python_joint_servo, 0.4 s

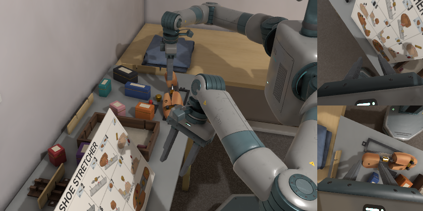R joints 72 66 -67 124 -94 104 -123, 472 -386 116, -1 -7 -100, 1 100 -7, 65. L joints 84 62 -70 135 81 -100 120, 501 307 194, 30 6 -95, 75 -63 20, 60. Torso joints 677. Base. Camera 582 1069 905, -4 -83 -55, -100 3 2
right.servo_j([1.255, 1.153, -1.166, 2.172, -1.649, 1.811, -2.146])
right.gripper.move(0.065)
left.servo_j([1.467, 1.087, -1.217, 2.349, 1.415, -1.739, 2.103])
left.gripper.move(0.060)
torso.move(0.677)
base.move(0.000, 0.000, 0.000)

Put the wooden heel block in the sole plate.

right.servo_j([1.256, 1.158, -1.161, 2.178, -1.648, 1.813, -2.151])
right.gripper.move(0.052)
left.servo_j([1.474, 1.085, -1.213, 2.359, 1.422, -1.746, 2.115])
torso.move(0.676)
base.move(0.001, 0.001, 0.004)
